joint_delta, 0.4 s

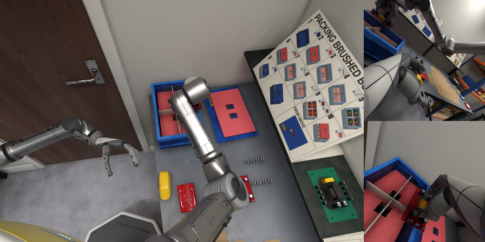R joints 38 31 -36 90 29 -66 18, 743 -200 959, 7 -10 -99, 91 41 2, 15, tips 15 28 134, 16 69 135, 7 49 68, -11 46 61. L joints 19 33 -43 106 113 -56 5, 370 -23 953, -78 -59 -20, -60 80 0, 81, tips 11 -2 134, 24 -100 135, 6 -99 135, -11 -100 132. Torso joints 855. Base. Camera 187 -297 1766, 47 12 -88, 25 -97 0

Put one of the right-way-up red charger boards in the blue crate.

R553435476398476531505485t501515496i503485495m500500500r500500500 L500500500501499501501501t500500500i500500500m500500500r500500500 B500500500
